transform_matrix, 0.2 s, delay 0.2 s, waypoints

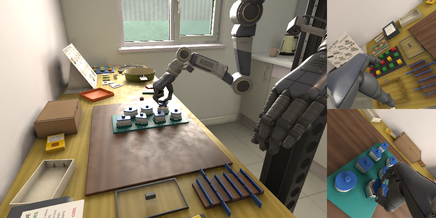R 411 -305 929, -1 0 -100, 100 5 -1, 3, tips 18 33 107, 19 58 108, 6 45 64, -10 43 57, -22 41 52. L 431 286 1099, 0 0 -100, -100 0 0, 96, tips 15 12 123, 21 -106 124, 4 -106 125, -13 -107 122, -28 -104 102. Base. Camera 745 477 1278, -36 -84 -41, -92 40 -1
right matrix: -0.055 0.998 -0.005 0.411 0.998 0.055 -0.005 -0.305 -0.005 -0.006 -1.000 0.929; gripper: 0.003; thumb: 0.018 0.033 0.107; index: 0.019 0.058 0.108; middle: 0.006 0.045 0.064; ring: -0.010 0.043 0.057; little: -0.022 0.041 0.052
left matrix: 0.000 -1.000 -0.002 0.431 -1.000 0.000 -0.002 0.286 0.002 0.002 -1.000 1.099; gripper: 0.096; thumb: 0.015 0.012 0.123; index: 0.021 -0.106 0.124; middle: 0.004 -0.106 0.125; ring: -0.013 -0.107 0.122; little: -0.028 -0.104 0.102
base: 0.000 0.000 0.000

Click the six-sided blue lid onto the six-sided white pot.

right matrix: -0.062 0.998 0.003 0.412 0.998 0.062 -0.002 -0.305 -0.002 0.003 -1.000 0.929; gripper: 0.000; thumb: 0.018 0.036 0.105; index: 0.019 0.054 0.106; middle: 0.006 0.044 0.065; ring: -0.010 0.042 0.058; little: -0.021 0.041 0.053
left matrix: 0.000 -1.000 -0.001 0.432 -1.000 0.000 -0.001 0.286 0.001 0.001 -1.000 1.098
